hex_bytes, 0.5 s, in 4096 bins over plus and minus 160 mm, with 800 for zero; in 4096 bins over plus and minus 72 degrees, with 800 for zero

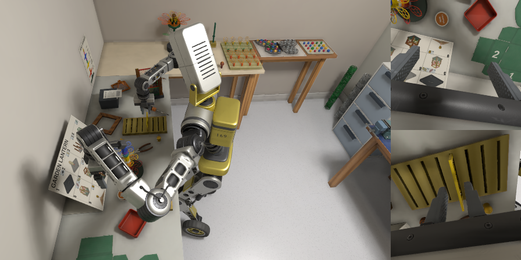R -240 1011 1003, 1 100 0, 99 -1 11, 28. L -294 786 459, 0 100 0, 13 0 -99, 110. Base. Camera 1925, 4 76 65, 100 -5 0

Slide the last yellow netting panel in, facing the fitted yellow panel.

7DA8048638008007F3BFC800800800800800800000800800800
